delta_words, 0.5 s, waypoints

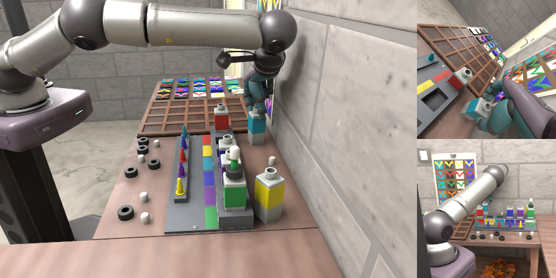R 115 284 678, 13 99 2, -19 0 98, 44, tips 15 17 124, 24 76 125, 6 76 125, -10 40 66, -21 39 60. Base. Camera 370, -2 47 88, 100 4 0

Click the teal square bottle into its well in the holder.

R down 9 tipaway 0 close 26t500506500i500491500m500491500r500500500l500500500
